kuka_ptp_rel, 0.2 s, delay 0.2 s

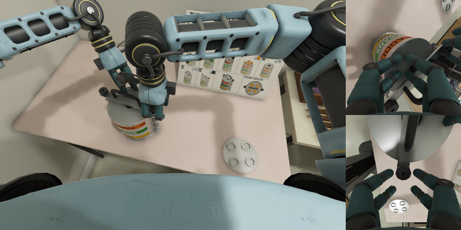R joints 96 11 -89 108 -84 90 -70, 334 45 195, 0 0 -100, 98 -21 0, 34, tips 19 -25 131, 19 25 131, -19 22 130, -19 -22 130. L joints 93 47 -97 93 -57 89 -99, 420 150 175, -41 -32 -85, -68 -51 52, 4, tips 19 10 131, 19 -10 131, -19 -10 131, -19 10 131. Torso joints 676. Base. Head 0 63. Camera 116 1 576, 45 0 -89, 0 -100 0

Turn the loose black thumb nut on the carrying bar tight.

R: PTP_REL {A1 -0.40, A2 -0.45, A3 0.26, A4 -1.14, A5 -0.35, A6 0.37, A7 -13.44}
R: GRIP(19.8)
R: SET_thumb({thumb_x 0.0, thumb_y 2.9, thumb_z 0.0})
R: SET_index({index_x 0.0, index_y -3.6, index_z -1.0})
R: SET_middle({middle_x 0.0, middle_y -3.1, middle_z -0.4})
R: SET_ring({ring_x 0.0, ring_y 3.1, ring_z -0.4})
L: GRIP(9.1)
